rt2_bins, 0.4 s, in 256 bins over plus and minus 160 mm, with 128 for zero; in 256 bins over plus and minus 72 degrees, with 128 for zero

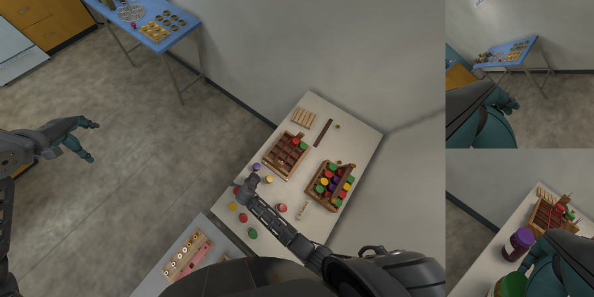R 304 -188 875, 0 0 -100, 64 -77 0, 30, tips 15 13 124, 15 73 125, 6 43 74, -10 40 66. L 461 363 1350, 0 0 -100, -100 0 0, 96, tips 15 12 123, 21 -106 124, 4 -106 125, -13 -107 122. Base. Camera 213 -10 1781, 33 -6 -94, -18 -98 0

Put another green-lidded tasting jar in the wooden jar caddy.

0 128 128 128 128 128 128 226 129 145 125 130 115 124 128 128 126 128 128 126 128 128 128 128 128 128 0 128 128 128 128 128 128 128 128 128 128 128 128 128 128 128
